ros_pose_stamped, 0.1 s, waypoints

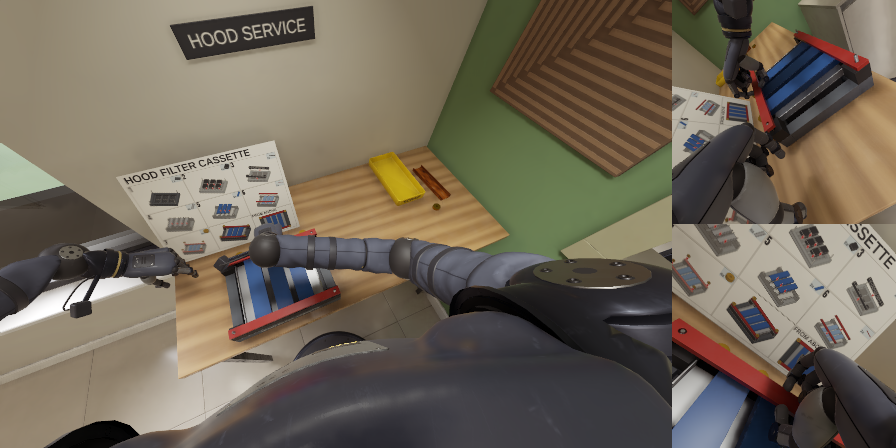R 465 80 71, 3 1 -100, 100 7 3, 9, tips 17 30 107, 18 62 109, 6 45 63, -10 43 56, -22 42 51. L 439 329 87, 0 0 -100, -7 100 0, 40, tips 15 -9 124, 15 -84 126, 6 -44 74, -10 -40 66, -21 -39 60. Base. Head -18 58. Camera 116 -21 698, 50 -16 -85, -31 -95 0
right_pose: {position: {x: 0.4654, y: 0.0795, z: 0.0715}, orientation: {x: 0.681, y: 0.732, z: 0.013, w: 0.007}}
right_gripper: {position: 0.0089}
right_thumb: {thumb_x: 0.0171, thumb_y: 0.0298, thumb_z: 0.1066}
right_index: {index_x: 0.0180, index_y: 0.0624, index_z: 0.1088}
right_middle: {middle_x: 0.0063, middle_y: 0.0450, middle_z: 0.0626}
right_ring: {ring_x: -0.0099, ring_y: 0.0431, ring_z: 0.0558}
right_little: {little_x: -0.0221, little_y: 0.0420, little_z: 0.0508}
left_pose: {position: {x: 0.4388, y: 0.3289, z: 0.0869}, orientation: {x: -0.037, y: 0.999, z: 0.000, w: 0.001}}
left_gripper: {position: 0.0397}
left_thumb: {thumb_x: 0.0151, thumb_y: -0.0092, thumb_z: 0.1243}
left_index: {index_x: 0.0148, index_y: -0.0840, index_z: 0.1257}
left_middle: {middle_x: 0.0062, middle_y: -0.0437, middle_z: 0.0738}
left_ring: {ring_x: -0.0096, ring_y: -0.0400, ring_z: 0.0662}
left_little: {little_x: -0.0210, little_y: -0.0390, little_z: 0.0596}
base: {forward: 0.0000, left: 0.0000, turn_left: 0.000}
head: {pan: -0.315, tilt: 1.013}

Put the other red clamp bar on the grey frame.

right_pose: {position: {x: 0.4658, y: 0.0805, z: 0.0685}, orientation: {x: 0.683, y: 0.730, z: 0.013, w: 0.010}}
right_gripper: {position: 0.0000}
right_thumb: {thumb_x: 0.0172, thumb_y: 0.0319, thumb_z: 0.1046}
right_index: {index_x: 0.0191, index_y: 0.0559, index_z: 0.1058}
right_middle: {middle_x: 0.0063, middle_y: 0.0451, middle_z: 0.0625}
right_ring: {ring_x: -0.0100, ring_y: 0.0432, ring_z: 0.0557}
right_little: {little_x: -0.0218, little_y: 0.0421, little_z: 0.0508}
left_pose: {position: {x: 0.4387, y: 0.3289, z: 0.0870}, orientation: {x: -0.037, y: 0.999, z: 0.001, w: 0.003}}
left_gripper: {position: 0.0395}
left_thumb: {thumb_x: 0.0150, thumb_y: -0.0089, thumb_z: 0.1243}
left_index: {index_x: 0.0148, index_y: -0.0842, index_z: 0.1257}
left_middle: {middle_x: 0.0063, middle_y: -0.0435, middle_z: 0.0734}
left_ring: {ring_x: -0.0097, ring_y: -0.0400, ring_z: 0.0658}
left_little: {little_x: -0.0210, little_y: -0.0386, little_z: 0.0600}
base: {forward: 0.0000, left: 0.0000, turn_left: -0.001}
head: {pan: -0.318, tilt: 1.011}
